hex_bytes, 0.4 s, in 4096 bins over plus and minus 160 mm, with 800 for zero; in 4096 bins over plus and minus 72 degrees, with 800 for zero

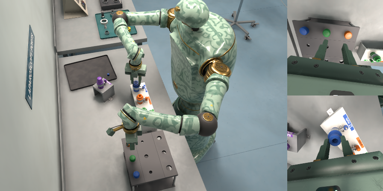R -44 1095 1030, 0 100 0, 99 0 -16, 31. L -53 1023 592, 0 100 0, -11 0 99, 40. Base. Camera 1254, 0 76 65, 100 0 0

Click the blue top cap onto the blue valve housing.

7FE7F9898800800800CF4800800800800800800A39800800800
